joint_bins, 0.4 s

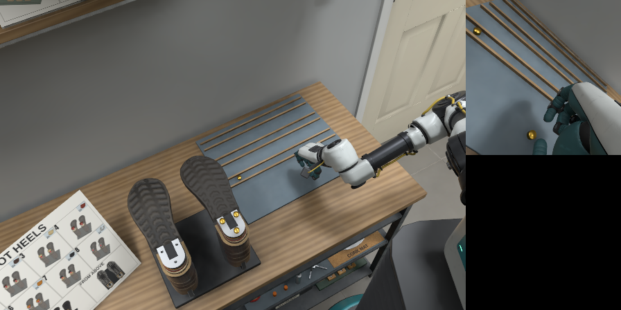R joints -37 50 117 0 -70 95, 268 -476 831, 0 0 -100, 50 -86 0, 13, tips 17 27 106, 18 67 107, 6 44 74, -10 40 66, -22 39 59. Torso joints 401. Base. Camera 441 268 1956, 4 -59 -81, -100 3 -7

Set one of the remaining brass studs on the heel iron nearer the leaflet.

125 131 121 130 133 138 35 128 128 128 128 128 128 128 128 128 128 128 128 128 128 128 128 128 128 128
